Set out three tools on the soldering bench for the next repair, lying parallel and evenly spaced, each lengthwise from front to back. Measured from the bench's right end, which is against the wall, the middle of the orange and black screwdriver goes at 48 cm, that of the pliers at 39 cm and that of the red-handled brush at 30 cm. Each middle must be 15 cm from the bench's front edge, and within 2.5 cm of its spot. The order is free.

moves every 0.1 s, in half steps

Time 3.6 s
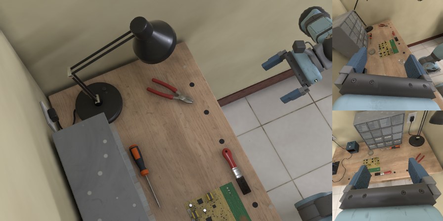C568 R564772381418545466461498592094e615824464 L572805237472522593589543517094e660861194

R500500500500500500460
R499510496500494498460
R495526488501486496460
R493544480504478493472
R490560475504472491500
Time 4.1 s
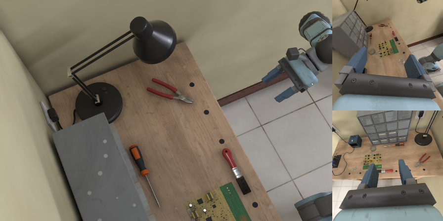C568 R563779378424549457449498586052e616829463 L572805237472522593589543517094e660861194

R491566471506466491500
R491566471506466491500
R491566471507466489500
R491566471509466490500
R490566473508466492500
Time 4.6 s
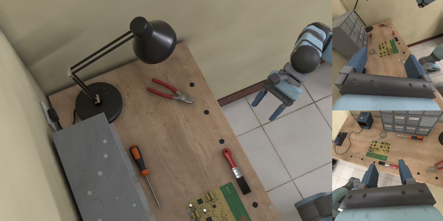C568 R560797370446559439424498565052e620840459 L572805237472522593589543517094e660861194

R490568473508466492500
R490566473510466492500e507500504
R490566475510466494500e503494505
R492566475510466494500
R492566475512466495500
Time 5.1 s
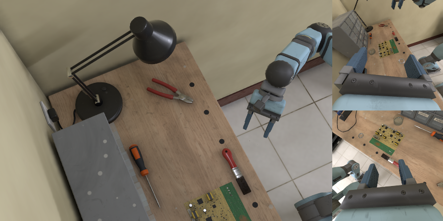C568 R557816362472567432407499537052e622841459 L572805237472522593589543517094e660861194

R490564475511466497500
R490566475511466497500
R492566475511466497500
R491564477511466499500
R489564477513466499500
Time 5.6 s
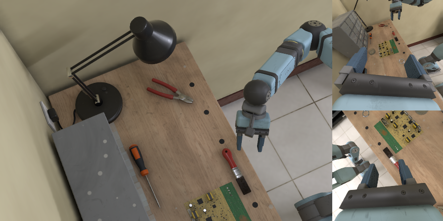C568 R555834355496575434400499505052e616837459 L572805237472522593589543517094e660861194

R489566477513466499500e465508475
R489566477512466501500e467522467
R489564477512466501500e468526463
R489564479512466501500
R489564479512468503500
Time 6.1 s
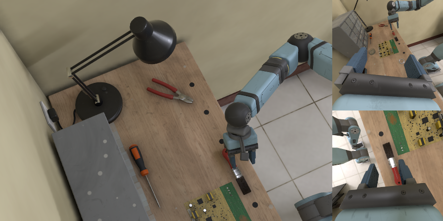C568 R552852349516582445404500472052e606842450 L572805237472522593589543517094e660860194

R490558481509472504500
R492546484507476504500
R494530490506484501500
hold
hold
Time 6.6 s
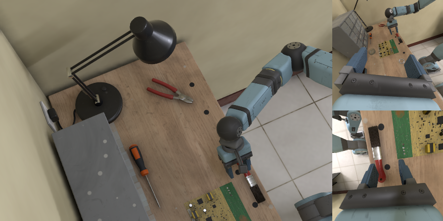C568 R550861346522585452409500458052e602846443 L572805237472522593589543517094e660861194

hold
hold
R512500493
R529502484
R543502476
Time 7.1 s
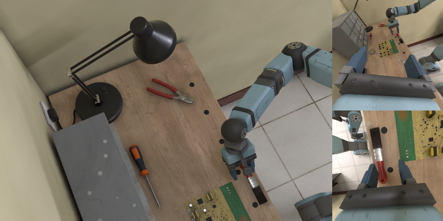C568 R554861344522585452409500458052e602846443 L572805237472522594589543517094e660861194

R550500471502498500500
R544500474
R532500479
R517502490
R507500498
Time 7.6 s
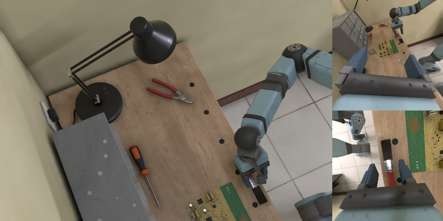C568 R563861339522586453410500457052e603848443 L572805237472522594589543517094e660861194

hold
hold
R501512496
R502524492e508516494
R504530493e508518492
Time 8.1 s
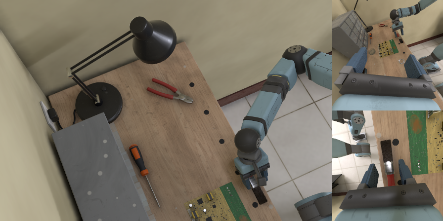C568 R564864338522585453410500457052e604849442 L572805237472522594589543517094e660860194

R504526493
R503516495
hold
hold
R500500502500500502460
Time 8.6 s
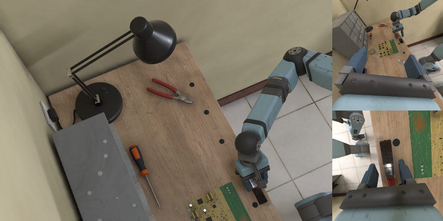C568 R564867337522586453410500457052e605851441 L572805237472522594589543517094e660861194

R498500501500500500460
R500500500500500500460
R500500498500500500461
hold
hold
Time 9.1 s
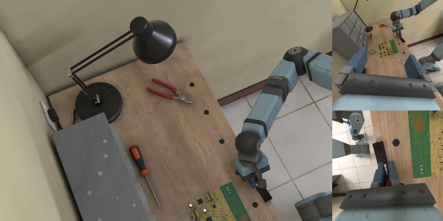C568 R564867337522586453410500457012e605851441 L572805237472522594589543517094e660861194

hold
hold
hold
hold
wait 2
R497498503
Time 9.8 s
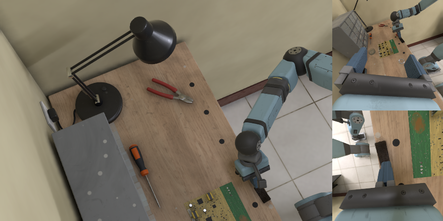C568 R564867337522586453410500457000e605851441 L572805237472522594589543517094e660861194

R497490505500500500540
R494486507500500500540
R494488507500500500540
R497494505500500500540
R499498504500500500521
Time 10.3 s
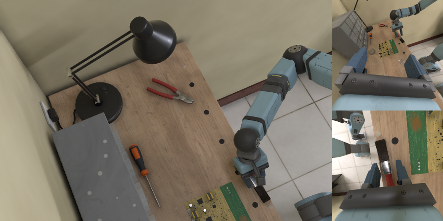C568 R563864339522586453410500457048e604849442 L572805237472522594589543517094e660861194

hold
R500500500
hold
hold
R502502500500494500500
R505502503500490500500
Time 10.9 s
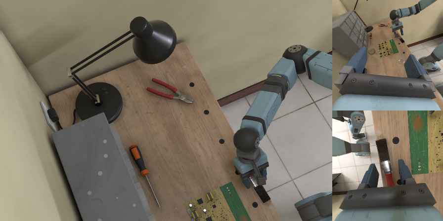C568 R563865339524586454411500455051e604849442 L572805237472522594589543517094e660861194

R508510502500490500500
R509520498500492500500
R505522495
R503518495500498500500
R503510497
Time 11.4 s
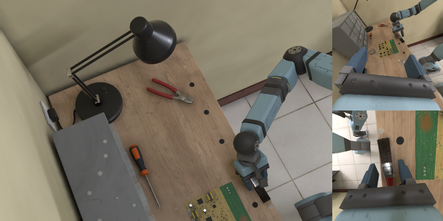C568 R565869338526586455413500450051e605850442 L572805237472522594589543517094e660861194

hold
R500500500
R500500500500500500460
R498500500500500500460
R500500500500500500460
R500500500500500500460
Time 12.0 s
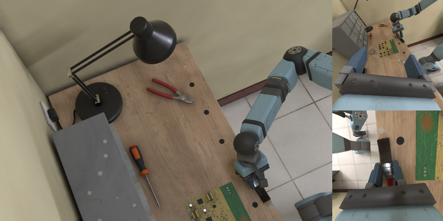C568 R565869338526586455413500450025e605851442 L572805237472522594589543517094e660861194

R500500500500500500473
hold
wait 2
R500474500
R500450500
R500444502
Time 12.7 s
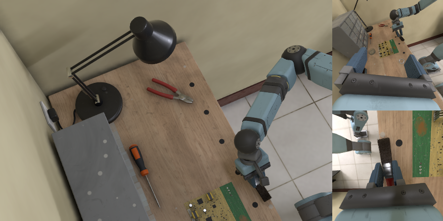C568 R565862338526586455413500450025e603849442 L572805237472522594589543517094e660861194

R500452502
R500472500
R500490500
hold
R500500500
R498500501500502500500
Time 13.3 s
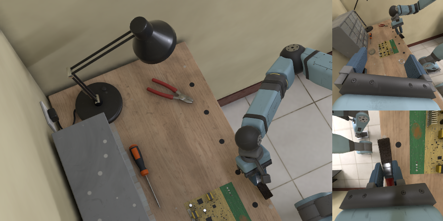C568 R565857338526586455413500450025e601847442 L572805237472522594589543517094e660861194

R487500509500510500500e507502506
R475498518500520500500
R462498528500528500500
R452496535500534500500
R449498539500538500500
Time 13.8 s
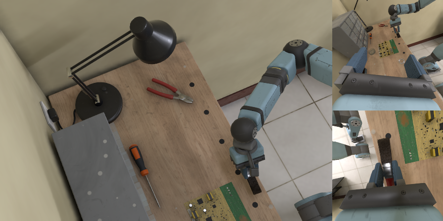C568 R557857344516585451405500469025e604845446 L572805237472522594589543517094e660861194

R449498539500538500500
R449498539500538502500
R447498538500538500500
R449500541502538500500e513492514
R449500541502538500500
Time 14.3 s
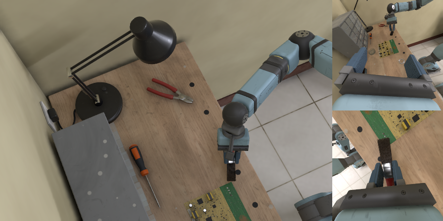C568 R542856355498586448400500505025e608841452 L572805237472522594589543517094e660861194

R449500539500536500500
R449498539500536500500
R449500541500538502500
R449500541500538502500
R451500541500538500500
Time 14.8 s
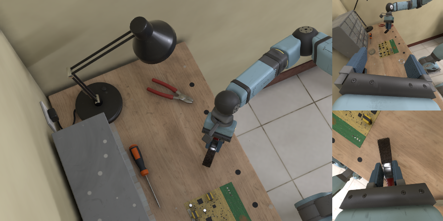C568 R528856366479585452408500539025e610838454 L572805237472522594589543517094e660861194

R451500541500538500500
R449500541502538500500
R449498541502538500500e494506492
R451498541500536500500
R451500541500536500500
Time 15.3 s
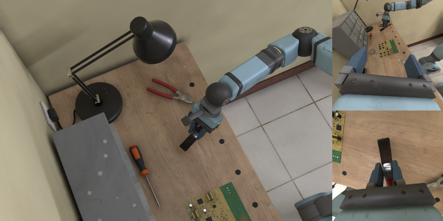C568 R514856378464586462428500569025e609839454 L572805237472522594589543517094e660861194

R451500541500538500500
R451504541500538500500
R453518542502536500500
R458534537502532500500
R476544521500520502500
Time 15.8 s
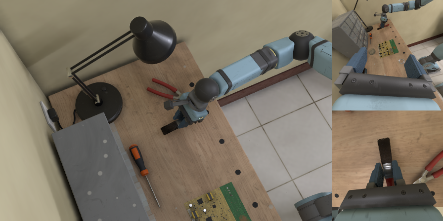C568 R501860389454586477455500589025e606841451 L572805237472522593589543517094e660861194

R492548506
R500538502500502500500
R500526500500500500514
R500514500
hold
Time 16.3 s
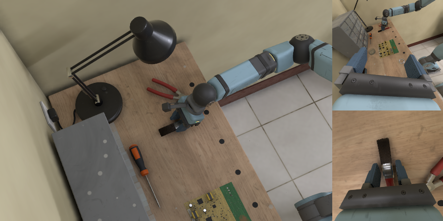C568 R500869390453585478458500591039e608844449 L572805237472522594589543517094e660861194

hold
hold
hold
R503468503500502498500e497492503
R506440510500506500500e496482509
R499440522500516502500
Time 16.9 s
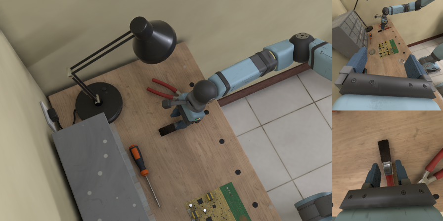C568 R501863391452585479460500592039e608842451 L572805237472522594589543517094e660861194

R491458537500526502537
R483476545500532502500
R481490545500534502500
R483496545500534502500
R483498545500534502500
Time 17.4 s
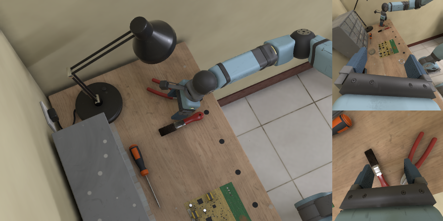C568 R497856402447584493488500599076e607839452 L572805237472522594589543517094e660861194

R483500545502534500500
R483502545502534500500
R483506543500534502500
R485510544500534502500
R485516546501534502500
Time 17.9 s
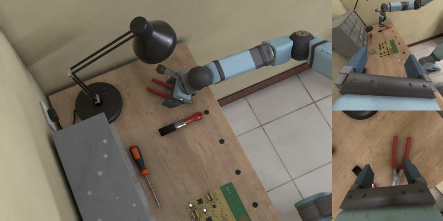C568 R492857415447584511520500598076e606840450 L572805237472522594589543517094e660861194

R485522544501534502500
R487522536501528502500e494518484
R489518526502520500500
R495512513500510500500
R499502504500504500500
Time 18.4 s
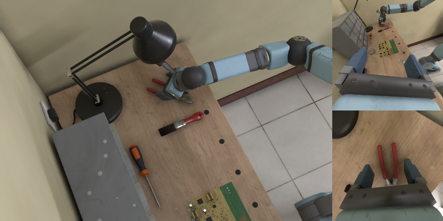C568 R489863423449583523542500591076e604843447 L572805237472522594589543517094e660861194

hold
hold
R498514501
R495526503
R493530502
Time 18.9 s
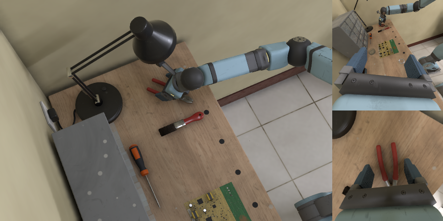C568 R489865423449583524542500591076e605844447 L572805237472522594589543517094e660861194

R493526502
R496516501
hold
hold
R502500500500500500460
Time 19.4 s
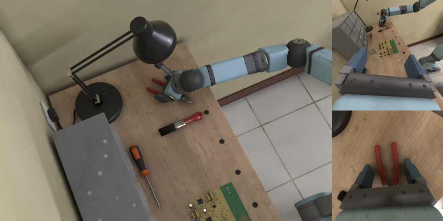C568 R488869424450583523542500591076e604845446 L572805237472522594589543517094e660861194

R502500500500500500460
R500500500500500500460
R500500500500500500460
R500500500500500500490
R500500500500500500490
R500500500500500500490
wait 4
R500474500
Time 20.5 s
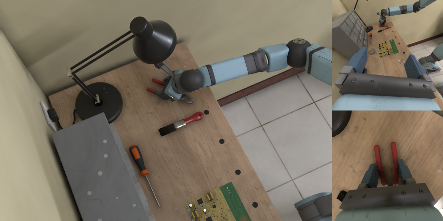C568 R488869424449583523542500591051e605845446 L572805237472522594589543517094e660861194

R500450500
R500440500
R500448498
R500470500
R500490500
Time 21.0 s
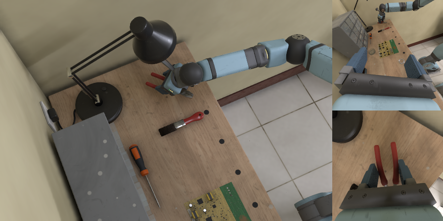C568 R488857424449583523542500591051e603841448 L572805237472522594589543517094e660861194

hold
hold
R507498481500492500500
R515496458500482500500
R520494437500472500500
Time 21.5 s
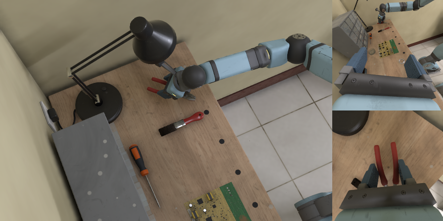C568 R490856418448583519534500594051e603841448 L572805237472522594589543517094e660861194

R525494426500466500500e508508500
R526496420500464500500
R527496418500464500500
R527496418500464500500
R527498418500464500500
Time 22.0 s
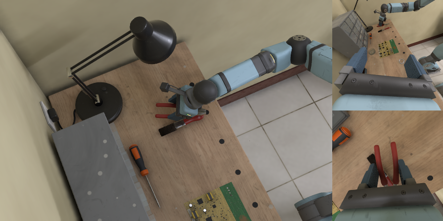C568 R497856396444583501500499600051e604842448 L572805237472522594589543517094e660861194

R526500420498464500500
R528498420498464500500
R529498418500464500500e494514484
R528502420500464500500
R526520430500468500500
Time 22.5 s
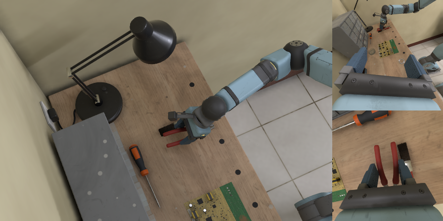C568 R504857374447583482467500594051e603845444 L572805237472522594589543517094e660860194

R520536443500476500500
R512546468498486500500
R502544490
R500536500
R502526500502500500514
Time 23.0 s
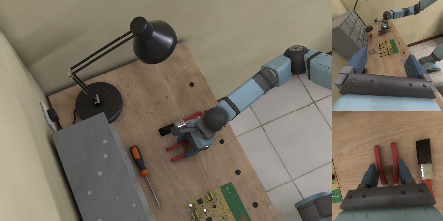C568 R506868368449583477458500591051e604850442 L572805237472522593589543517094e660861194

R502512500
R500502500
hold
hold
hold
R501464502498504500500
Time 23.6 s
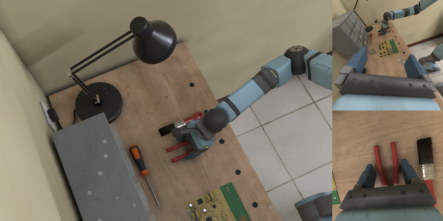C568 R506869368449583477458500591065e605850442 L572805237472522594589543517094e660861194

R500432502498510500500
R490438500497522497500
R476462496495532497481
R468480494495536497500
R467488494495538497500
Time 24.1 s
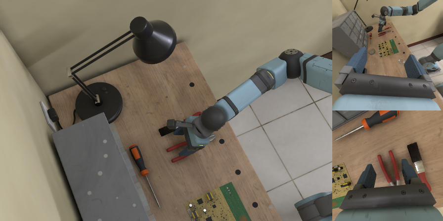C568 R502856367447583486480504598057e598849437 L572805237472522594589543517094e660861194

R468490494494538499500
R469494492494538499500
R469498492492538498500e475518451
R468496494492536498500e475514452
R468496494494536500500e472492470
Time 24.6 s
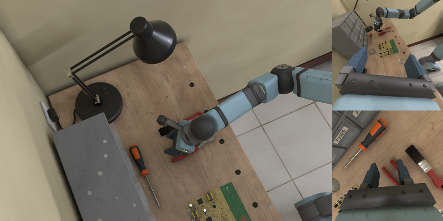C568 R493854366446584499516511598046e591853424 L572805237472522593589543517094e660861194

R469498492494538500500e468470488
R471500493494538500500e467462492
R470500495494538500500e467464490
R468500494493538502500e466462487
R468500494493536502500e467462485
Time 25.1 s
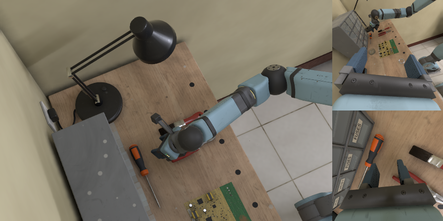C568 R485854364448584514549517585046e582844420 L572805237472522593589543517094e660861194

R470500495493536502500e467462484
R471502493493536502500e468464480
R471504493495538505500e469464476
R471504493495538505500e469464474
R469504492495538505500e470464470
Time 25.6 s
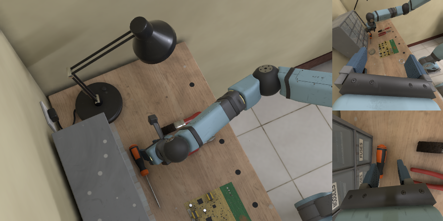C568 R477855362452584527575523561046e573834414 L572805237472522593589543517094e660861194

R471506493495536505500e471464468
R475506494495530503500e476468471
R483504496497522503500e483476479
R490502498498512501500e490486489
hold
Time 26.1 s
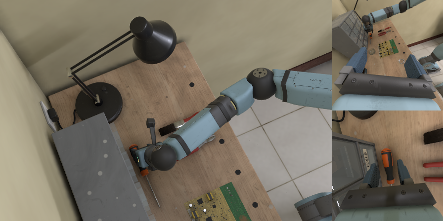C568 R471856361458583536587527540046e567826408 L572805237472522594589543517094e660861194

R500500500500500500500
hold
R500502500
R494514500
R489528503
R486538505
